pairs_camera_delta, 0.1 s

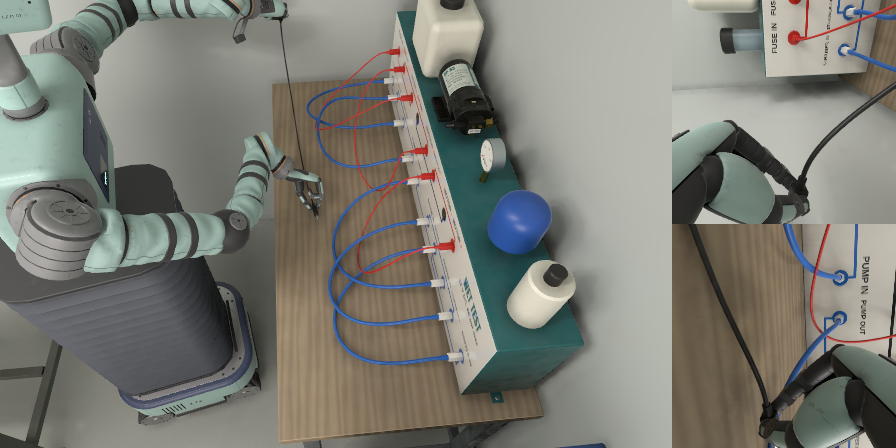R -58 -49 1217, 21 92 32, 96 -26 12, 1, tips 13 30 104, 14 49 105, 6 37 58. L -157 -583 1299, 8 -21 98, -98 16 12, 1, tips 13 -30 105, 13 -49 106, 6 -38 53. Base. Camera 1011, 0 -57 -82

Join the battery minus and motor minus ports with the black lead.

R: position x=-6 y=-13 z=-15 rotation rx=-0.2 ry=+0.1 rz=+0.0 grip=-1 thumb thumb_x=+1 thumb_y=+10 thumb_z=-3 index index_x=+2 index_y=-11 index_z=-4 middle middle_x=+0 middle_y=+0 middle_z=-1 | L: position x=+0 y=+0 z=+0 grip=-1 thumb thumb_x=+2 thumb_y=-13 thumb_z=-4 index index_x=+2 index_y=+14 index_z=-5 middle middle_x=+0 middle_y=+0 middle_z=+0 | base forward=+0 left=+0 turn_left=+0.0
